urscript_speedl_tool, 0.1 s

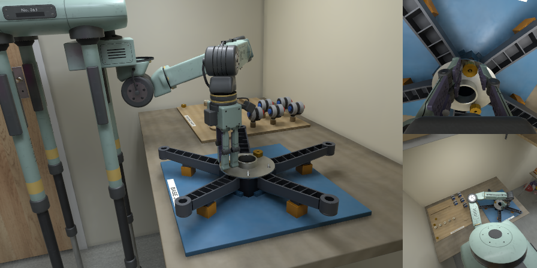R 44 327 690, 0 100 0, -41 0 91, 31. Base. Camera 419, -2 35 94, 100 6 0

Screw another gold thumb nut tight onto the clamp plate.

speedl(in_tool([0.000, 0.000, 0.000, 0.00, -0.01, -0.92]), a=5)
rq_move(189)
set_base([0.000, 0.000, 0.00])
